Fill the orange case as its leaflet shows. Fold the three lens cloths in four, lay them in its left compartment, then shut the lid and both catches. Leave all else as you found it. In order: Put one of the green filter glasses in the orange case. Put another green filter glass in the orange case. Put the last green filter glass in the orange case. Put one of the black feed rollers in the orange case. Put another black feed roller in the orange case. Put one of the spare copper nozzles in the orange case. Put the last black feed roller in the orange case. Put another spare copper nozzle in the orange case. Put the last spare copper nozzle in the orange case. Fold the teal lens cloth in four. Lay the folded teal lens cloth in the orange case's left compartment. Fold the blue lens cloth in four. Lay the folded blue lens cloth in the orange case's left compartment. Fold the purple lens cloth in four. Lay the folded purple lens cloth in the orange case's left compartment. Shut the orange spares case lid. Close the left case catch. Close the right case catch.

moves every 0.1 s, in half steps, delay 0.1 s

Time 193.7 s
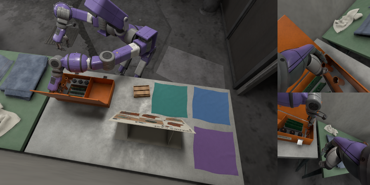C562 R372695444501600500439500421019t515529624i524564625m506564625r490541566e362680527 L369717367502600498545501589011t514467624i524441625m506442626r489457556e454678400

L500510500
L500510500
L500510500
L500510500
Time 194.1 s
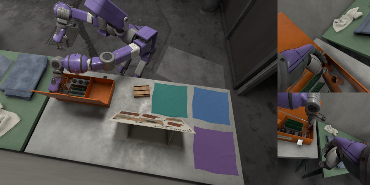C562 R372695444501600500439500421019t515529624i524564625m506564625r490541566e362680527 L369719367502600498545501589011t514467624i524441625m506442626r489457556e454680399

L501510499
L500500500t502486496m500506497
Lt502485495i498508497
L499500499
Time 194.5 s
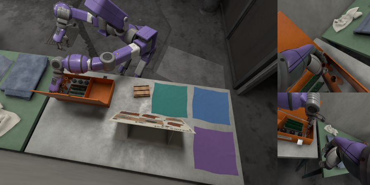C562 R372695444501600500439500421019t515529624i524564625m506564625r490541566e362680527 L369720367502600497545501589011t515468624i524441625m506442626r489457556e454680399

hold
hold
hold
L501500499t499493498i500501500m500498500
Lt498508500i500497500m500496500
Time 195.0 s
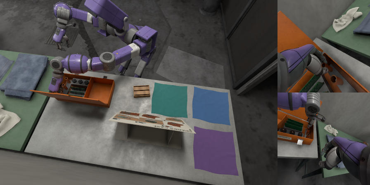C562 R372695444501600500439500421019t515529624i524564625m506564625r490541566e362680527 L369720367502600498545501589011t515468624i523441625m506442626r489457556e454680399

L500500497i500497500
Li500497500m501496500
Lt499504500i500499500
Lt499500500i500501500m501494502
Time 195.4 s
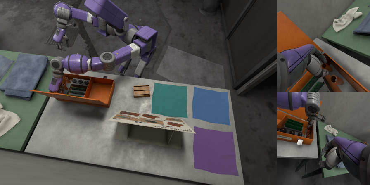C562 R372695444501600500439500421019t515529624i524564625m506564625r490541566e362680527 L369720367502600498545501589021t513475624i523437625m506442624r489457556e454680399

Li500502500m501493503
Lt500498500i500502500m500493503
L500502497m500493503
Lm499493503
Lm499493502
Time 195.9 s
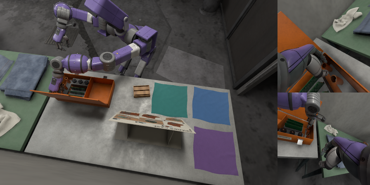C562 R372695444501600500439500421019t515529624i524564625m506564625r490541566e362680527 L369720367502600497545501589020t513474624i523439625m506440626r489457556e454680399

Li500502499m499495501
Rt500497500i500504500m501504500 L502500496i500501500
R502500496t500491500i500510500m501509500 L502490496
R506502492t500490500m500510500 L503476494
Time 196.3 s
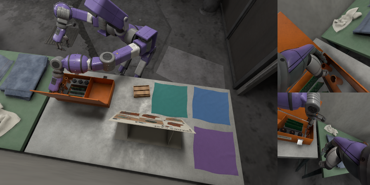C562 R372695444501600500439500421021t515529624i524564625m506565625r490541566e362680527 L369720368502600497545501589019t513474624i523440625m506440626r489457556e454680399

R510504488 L506458497
R512504483 L513448502m500497501
R515504481 L532448511i499500500
R518504478 L554452518
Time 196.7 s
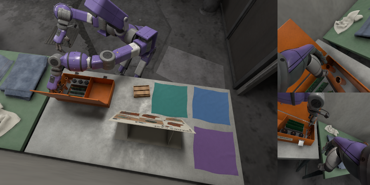C562 R374695442501600500439500421040t515519624i524574625m506574625r490541566e361680524 L370712367502600497545501589022t513474624i523440625m505435627r489457556e455676399

R519506477 L570456520i498500500
R518506475 L574458521e567472452
R517506477 L577466521501502499500e571472456
R518504478 L580476519501504499500e572484458
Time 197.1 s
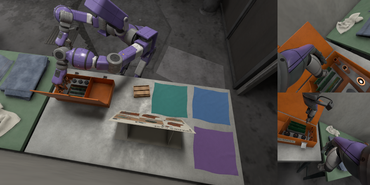C562 R377696437501600500439500421040t515519624i524574625m506575625r490541566e360679518 L383702371501600497545502589022t513474624i521440625m505434628r489457556e468671389

R519504477 L584488512501506499500
R518506475500498500500 L587498506503506500500
R517506477 L586502505503508500500
R518504478 L586502508504508499500
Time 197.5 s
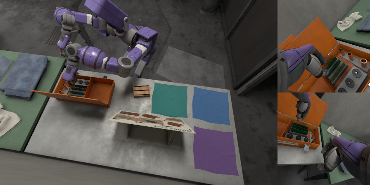C562 R381697432501600500440500420040t515519624i524574625m506575625r490541566e360678512 L401699374501600497548502588022t513474624i521440625m505434628r489457556e484670380

R518504478 L589502508503508497500
R518506475 L589504505503510500500e586504481
R517506477 L586504505503510500500e587506485
R517506477 L587502506503508500500
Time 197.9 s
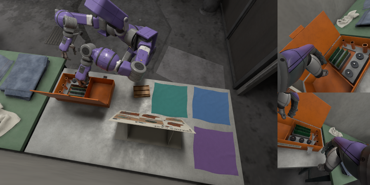C562 R385698427501600500440500420040t515519624i524574625m506575625r490541566e360678505 L419699375500600498554502584022t513474624i521440625m505434628r489457556e502672374

R516504479 L578502505503508497500
R513504482 L566504504503506497500
R510502488 L549502503501506499500
R507502490 L535502503
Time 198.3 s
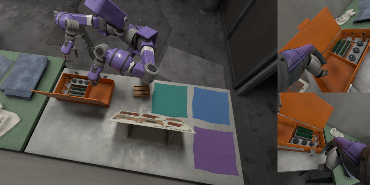C562 R388699423501600500440501420040t515519624i524574625m506575625r490541566e360677500 L434700376500600499558501581022t513474624i521440625m505434628r489457556e518674372

L520500501
hold
hold
hold
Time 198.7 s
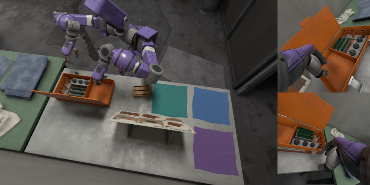C562 R389700422501600500440500420040t515519624i524574625m506575625r490541566e360677498 L441700377500600499560500580022t513474624i521440625m505434628r489457556e523675373

hold
B499501501
B498503503
B496507506
L503500500501500501500 B494512510
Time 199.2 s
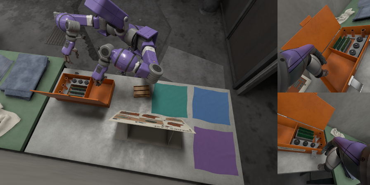C562 R390700421501600500440500420040t515519624i524574625m506575625r490541566e361677498 L441700376501600500559500580022t513474624i521440625m505434628r489457556e524675373

L503500500 B491516514
B489519518
B487522521
B485525523
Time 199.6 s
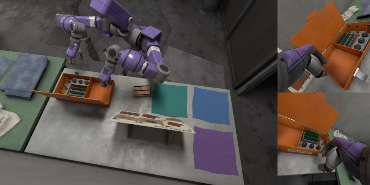C562 R398700417501600500443500418040t515519624i524574625m506575625r490541566e368677492 L451700374500600500557500582022t513474624i521440625m505434628r489457556e536675373

B483528525
B482531527
B481533530
B479535532
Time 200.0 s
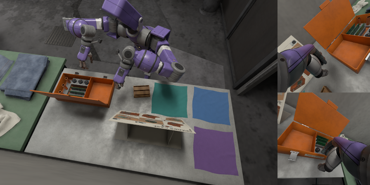C562 R420700409501600500450500414040t515519624i524574625m506575625r490541566e382677482 L476700370500600500550500587022t513474624i521440625m505434628r489457556e559675376

B478537534
B478537534
B477538535
B477538535
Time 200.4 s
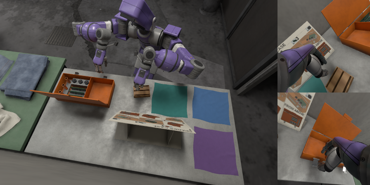C562 R447700401501600500458500409040t515519624i524574625m506575625r490541566e402677469 L506700368500600500541500591022t513474624i521440625m505434628r489457556e589675382

R501500501499500501500 B477538535
B477538535
B477537534
B478536533
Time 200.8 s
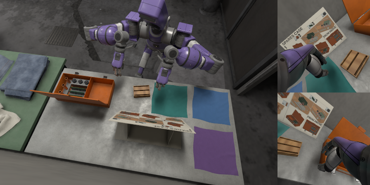C562 R476700395500600500468500405040t515519624i524574625m506575625r490541566e425677459 L539700369500600500531500595022t513474624i521440625m505434628r489457556e619675391

R497500500 B479535531
B480533530
B482530528
B484528526
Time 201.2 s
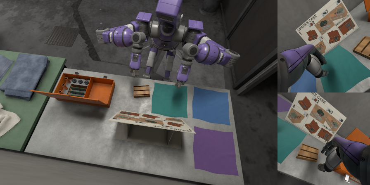C562 R503700393500600500477500403040t515519624i524574625m506575625r490541566e445677452 L568700373500600500522500597022t513474624i521440625m505434628r489457556e645675403

B486525523
B488522519
B489519516
B491514513
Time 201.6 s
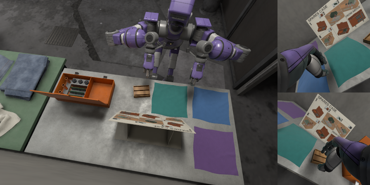C562 R523700393500600500484500401040t515519624i524574625m506575625r490541566e461677447 L589700377500600500516500599022t513474624i521440625m505434628r489457556e664675412

B494510510
B496507507
hold
hold
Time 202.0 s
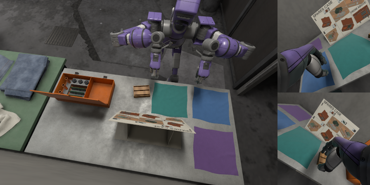C562 R531700394500600500487500401040t515519624i524574625m506575625r490541566e468677446 L598700380500600500512500599022t513474624i521440625m505434628r489457556e672675417

hold
hold
hold
hold
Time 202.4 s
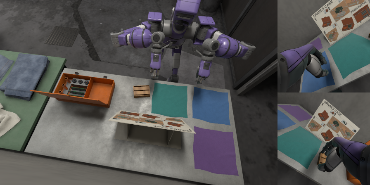C562 R531700393500600500487500401040t515519624i524574625m506575625r490541566e469677446 L598700380500600500512500599022t513474624i521440625m505434628r489457556e672675417

hold
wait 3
R501510486t500498500i500503500m500502500 L493510490t502498500i503495500m501500498r501503507
R501522469t500495500i500506500m500505500 L484522477t502503500i503490500m501495498r501502507
R502538446 L472538458t502509500i502485500m501489498
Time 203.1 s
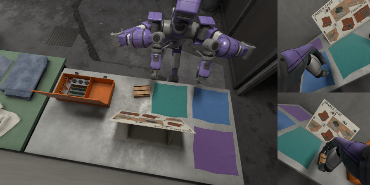C562 R532700393500600500487500401041t515519624i524574625m506575625r490541566e469677446 L598700379500600500512500599022t513474624i522439625m506435627r489458557e672675417

R504546431 L464548446t501512500i500486500m500487499r500500505
R504552425 L461554443500502500500m500491500
R506554424 L461554443t500505500
R504556428 L462554448
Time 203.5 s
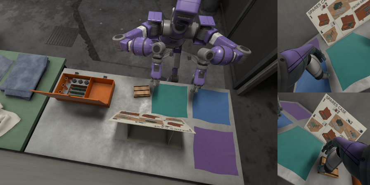C562 R533710379500600500487500401050t515514624i524579625m506580625r490541566e472682440 L591710369500600501513499599047t515484624i523422625m506422625r490459565e665680412

R503560435500502500500 L467560452e465526480
R500570453 L476570465e482526489
R502576473 L488576481
R500566489497500500500 L496562493
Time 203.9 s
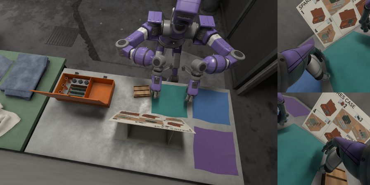C562 R533723366500600501486501401050t515514624i524580625m506580625r490541566e477688435 L584723359500600501513499599050t515486624i523421625m506421625r490459566e659686408

R500550497 L499548499
R500524500 L499524501
hold
hold
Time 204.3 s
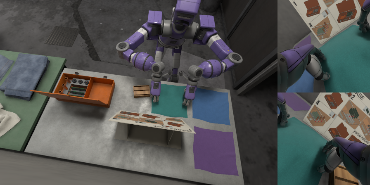C562 R533733365500600500486500401050t515514624i524580625m506580625r490541566e477693435 L584733358500600500513500599050t515486624i523421625m506421625r490459566e659691408

R500500500
hold
R500504500 L500504500
R500506500 L500506500
R500506500 L500508500
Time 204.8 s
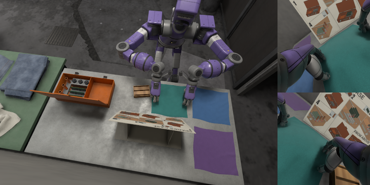C562 R533734365500600500486500401050t515514624i524580625m506580625r490541566e476693435 L584734358500600500513500599050t515486624i523421625m506421625r490459566e659691408

R500506500 L500506500
R500508500 L500508500
R500508500 Lm500499500
R500510500
Rm500500501
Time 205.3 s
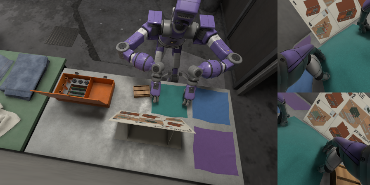C562 R533734365500600500486500401050t515514624i524580625m506579625r490541566e476694435 L584734358500600500513500599050t515486624i524421625m506421625r490459566e659692408

Li501499500
Rt500500501i499500501m501500501 Lm500499501
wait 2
Rt500505500i500495500m500495500 Lt500495500i500505500m500504500
R497508500 L501508499
Ri500494500m500495500 Lm500505500
Rt500505500i500493500m500495500 Lt500495500i500505500m500504500
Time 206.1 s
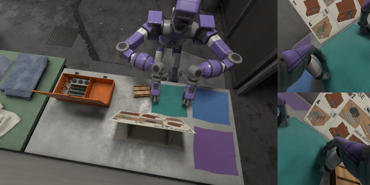C562 R533734365500600500487500401043t515517625i524576626m507575625r490541566e476694435 L584734358500600500513500599044t515483624i524424625m506424625r490459566e659692408

R500508500t500504500i500493500m500495500 Lm500504500
Rt500505500i500493500m500495500 Lt500496500i500505500m500504500
Rt500505500i500493500m500495500 Lt500495500i500504500m500504500
Rt500505500i500493500m500495500 Li500504500m500504501
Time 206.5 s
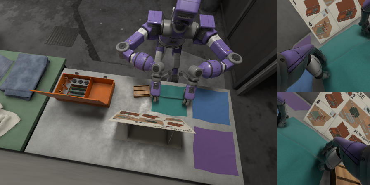C562 R533734365500600500486500401033t515521625i524568626m507569625r490541566e476694435 L584734358500600500513500599037t515481624i524429625m506429625r490459566e659692408

Rt500505500i500493500m500495500 Lt500495500i500504500m500504501
Rt500506500i500493500m500495500 Lt500494500i500504500m500504500
Rt500506500i500493500m500495500 Lt500494500i500504500m500505500
Rt500506500i500493500m500495500 Lt500494500i500504500m500505500
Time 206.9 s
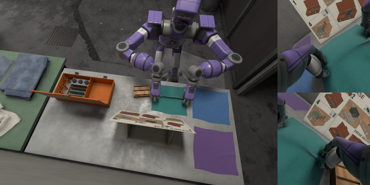C562 R534734365500600500486500401021t515526625i524561626m507564625r490541566e476694435 L584734358500600500513500599029t515477625i524434625m506434625r490459566e659692408

Rt500506500i500493500m500495500 Lt500493499i500504500m500504500
Rt500506500i500493499m500495500 L500506497t500493499i500504500m500505500
Rt500506500i500492498m500495500 Lt500493499i500504500m500505500
Rt500506500m500495500 Lt500495500i500504500
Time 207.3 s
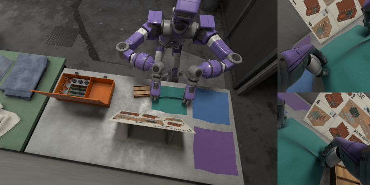C562 R534734365500600500486500401005t515534625i524551626m507557625r490541566e476694435 L584734358500600500513500599016t515471624i524439625m506441625r490459566e659692408

Rt500506500m500494500 L500508500t500496500i500504500m500504500
Rt500506500m500494500 Lt500496500i500504500m500504500
Rt500502499m500494499 Lt500496500i500504500m500504500
Rt500511497i498495498m499496498 Lt500495500i500504500m500504500
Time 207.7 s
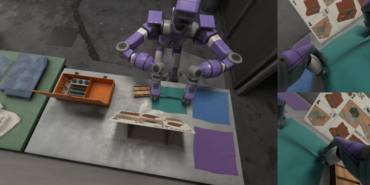C562 R534734365500600500486500401000t515537626i525549625m507551626r490541566e477694435 L584734359500600500513500599007t515467624i524444625m506446625r490459566e659692408

Rt502524491i496490496m498491495r500500498 Lt500494500i500504500m500504500
Rt504535484i494485493m498486491r500500497 Lt500493499i500505500m500504500
R499508499t505537482i493483492m499484490 L500508497t500493499m500505500
Rr500500497 Lt500492499i499505499
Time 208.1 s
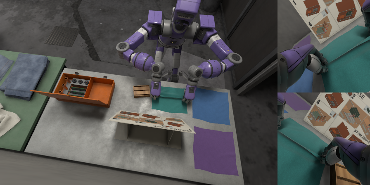C562 R534734365500600500486500401000t515539625i524548625m505550625r490541563e477694435 L584734359500600500513500599000t515465625i525448626m506450625r490459566e659692408

Rr500500497 Lt500496499i499502499m500501499
L501508499t501483494i497508497m499507496r500500499
R497508500r500500497 Lt503471487i495514494m498513492r500500497
Lt504463482i495517492m497517490
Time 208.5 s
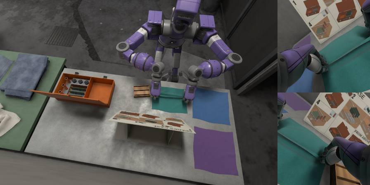C562 R534734365500600500487500401000t515539625i524547625m505550625r490541560e477694435 L583734358500600500513500599000t515464625i523452625m506451625r490459566e659692408

Rr500501497 Li496517492r500500497
Lr500500497
Lm497516490
Rr500501499 L501508499r500500497
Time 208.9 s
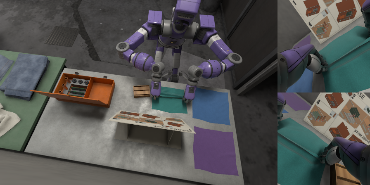C562 R534734365500600500487500401000t515539625i525547625m505550625r490542557e477694435 L583734358500600500513500599000t514463625i523453625m507452625r490459562e659692408

hold
R497510500 Lr500499497
Rr500501499 Lr500499497
R497508500
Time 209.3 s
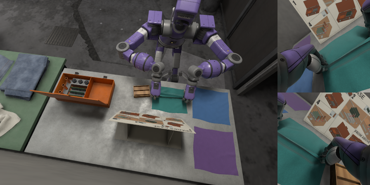C562 R534734365500600500487500401000t515539625i524547625m505550625r490543556e477694435 L583734358500600500513500599000t514462625i523453625m507452625r490459558e659692407

Lr500499498
hold
Lr500499499
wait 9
R497502500 L503502500
R497494500 L503494500
R499480499 L501480499
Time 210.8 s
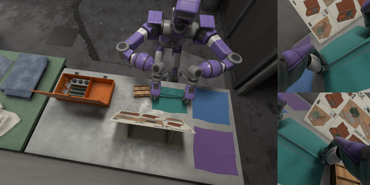C562 R534734365500600500487500401000t515539625i525547625m505550625r490543555e477694435 L583734359500600500513500599000t514462625i523453625m507452625r490457556e659692408

R499466499 L501466499
R497456500 L501456499
R497450500 L501452499
R500448500 L501448499
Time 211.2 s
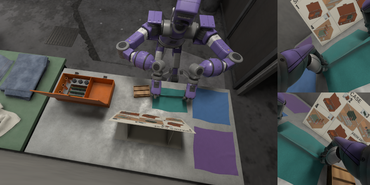C562 R534728365500600500486500401000t515539625i525548625m505550625r490543555e477691435 L583728358500600500513500599000t514462625i523453625m507452625r490457556e658689407

R499448499 L501448499
R499450496 L500450497
R496452493 L499454493e494474500
R496454487t505535482 L501454486e492470500
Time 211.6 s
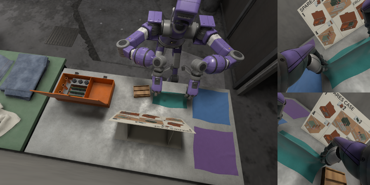C562 R534717364500600500486500401000t515539625i525547625m505550625r490543555e478686434 L583717358500600500513500599000t514462625i523453625m507452625r490457556e657684407

R498456483 L499456482
R497458476 L497458476
R494462473 L497462473
R494464473 L497464473
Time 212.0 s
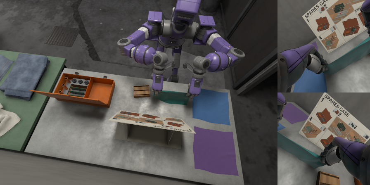C562 R533708361500600500486500401000t515539625i525547625m505550625r490543555e481682432 L583708354500600501513499599000t514462625i523453625m507452625r490457556e654679406

R495468474 L498468474
R496474481 L498476480
R498484489 L499486487
R497492494 L500490492
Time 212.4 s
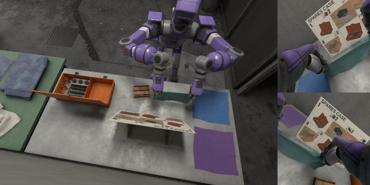C562 R533702356500600500486500401000t515539625i525547625m505550625r490543555e484678430 L582702350500600501513499599000t514462625i523453625m507452625r490457556e650676406

hold
R499500499
hold
hold
